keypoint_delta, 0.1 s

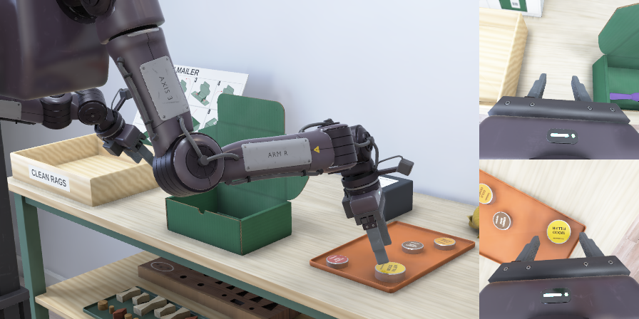R 250 569 1371, 30 95 -7, -24 0 -97, 80. L -245 498 1797, 47 74 48, 71 0 -70, 50. Base. Camera 631, -1 27 96, 100 4 0

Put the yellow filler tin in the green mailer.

R512529492498500490504500511 L501500500 B500500500
